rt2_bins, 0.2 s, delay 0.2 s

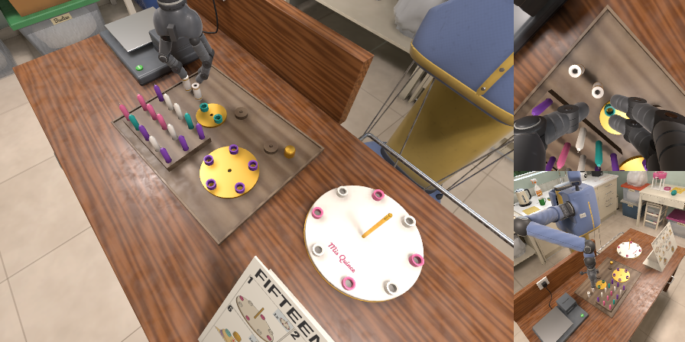R 746 -425 118, 0 0 -100, -80 60 1, 27, tips 0 -25 177, 15 24 178, -15 24 178. Camera 898 178 594, -26 -43 -86, -85 52 0

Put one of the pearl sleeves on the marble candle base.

0 128 126 128 128 128 128 210 128 128 128 128 128 128 128 128 128
